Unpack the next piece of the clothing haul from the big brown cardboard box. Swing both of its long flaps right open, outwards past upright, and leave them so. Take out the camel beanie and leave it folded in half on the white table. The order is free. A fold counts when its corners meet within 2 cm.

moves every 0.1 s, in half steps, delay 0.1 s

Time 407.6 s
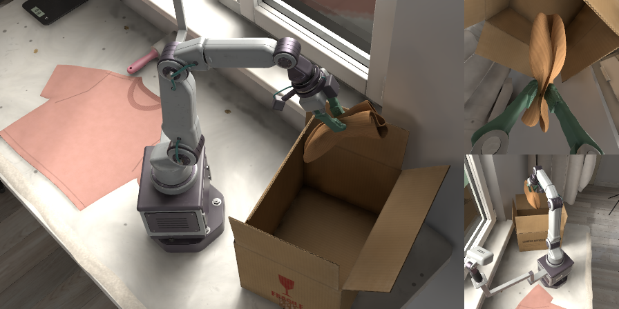C554 R532803476549587489522500598010

hold
hold
hold
hold
hold
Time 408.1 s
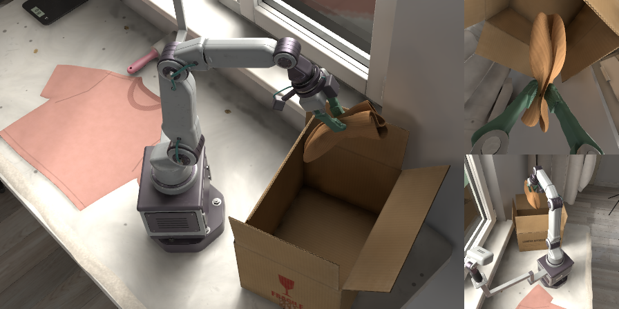C554 R532803476549587489522500598010

R485490527500492502500
R467480555501484504500
R457472575499478504500
R451470588501474506500
R448474595501470506500
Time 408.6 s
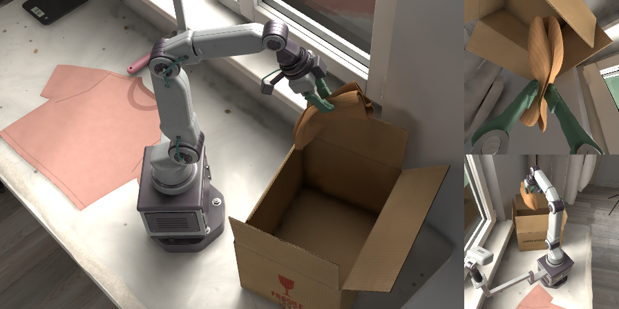C554 R525799489548588495510501600010

R448482595501468506500
R446494595501464506500
R444504597501462504500
R444510597501462504500
R446518595501462506500
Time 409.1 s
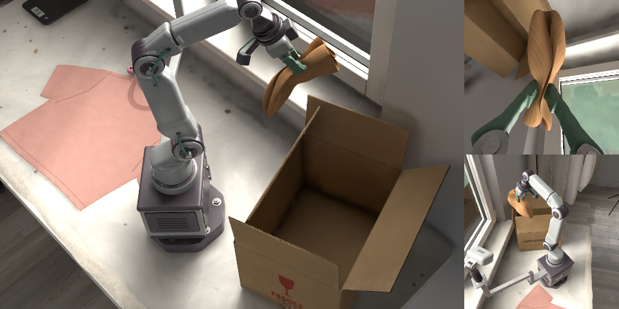C554 R508797518543590510476501597010

R449538586497462509500
R451558576494462511500
R460578558492468514500
R470594538491474516500
R480604522489480516500
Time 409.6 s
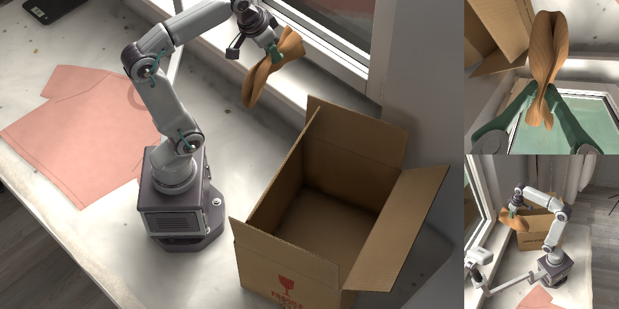C554 R497814536529594515448503585010

R484608511486484515500
R487608504484486515500
R488606500485486517500
R488606502487486517500
R490606502486486515500
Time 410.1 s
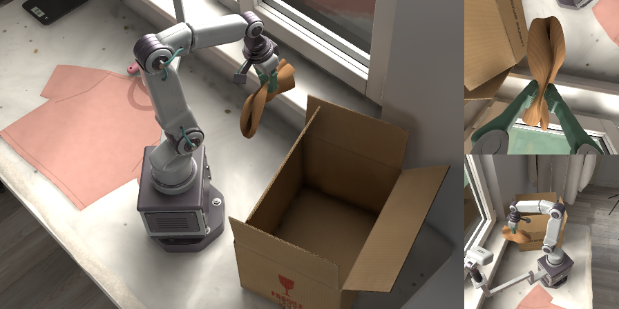C554 R493845538513599504436505577010

R492606499488488512500
R495604497488490510500
R501602494489494506500
R506602491490496502500
R512602488489498498500
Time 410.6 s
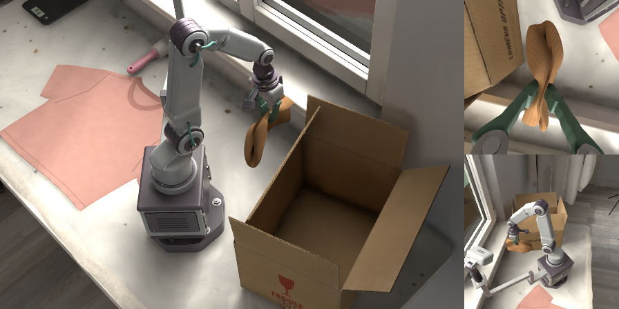C554 R493875537505600493430508571010

R516600487489498496500
R514596489489498496500
R509592492489500496500
R502580502489500494500
R498570513486500492500
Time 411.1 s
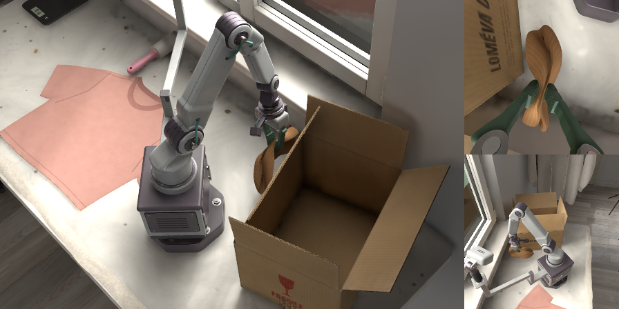C554 R495902535507598483430517569010

R491562520486500492500
R484556523486500492500
R478550526488498490500
R473548529488498492500
R473542529490500492500
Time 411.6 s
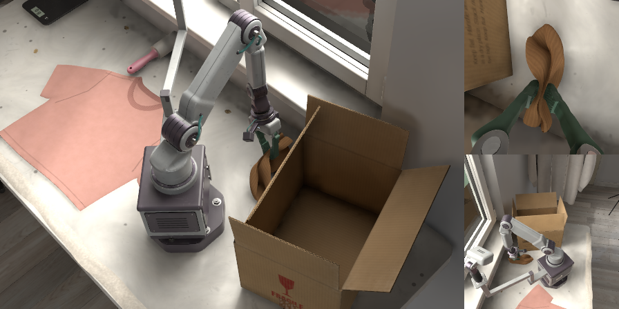C554 R490918542515595471431530566009

R472540527493500493500
R474536527495500495500
R478532524495500495500
R486520515
R495508505
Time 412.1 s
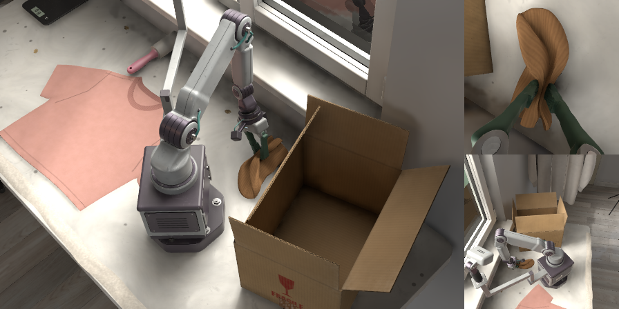C554 R483927548520592466433538564010

hold
hold
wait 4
R496498503505502507526
R493494507511502514535
R484492513513502518500
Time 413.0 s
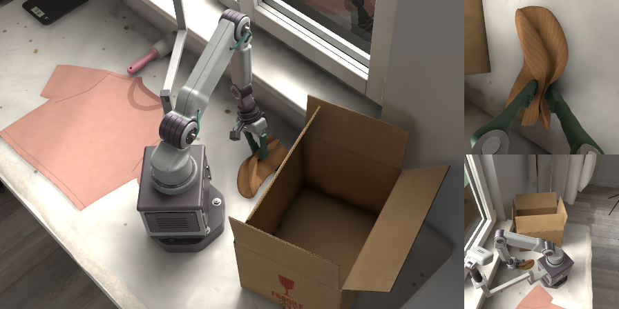C554 R483926549516593468433534566025

R473492521515502518500
R470482526515502514500
R472470523510500510500
R478454514505500505500
R487442506
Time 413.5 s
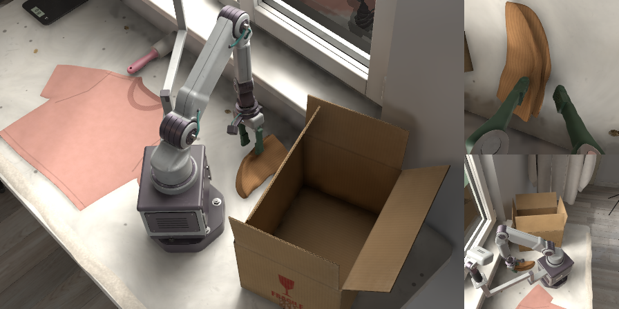C554 R476920555504598479430518569045

R494438499500500502500
R499444496
R501466496
hold
hold
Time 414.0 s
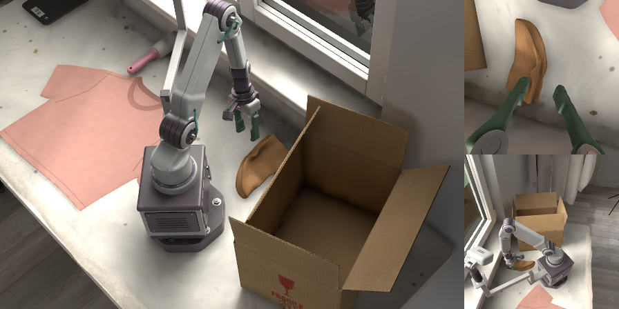C554 R475907555504598480430517569045

hold
R519514480500500500460
R536528461498500500460
R541538454498500502460
R539542458498500500474
